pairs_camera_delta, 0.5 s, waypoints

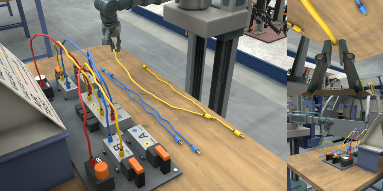R -125 -216 1256, 8 58 81, -99 -7 15, 13. Camera 633, -3 -83 -55

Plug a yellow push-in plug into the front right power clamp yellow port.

position x=-26 y=+18 z=-58 rotation rx=-18.1 ry=+22.4 rz=+25.7 grip=-13
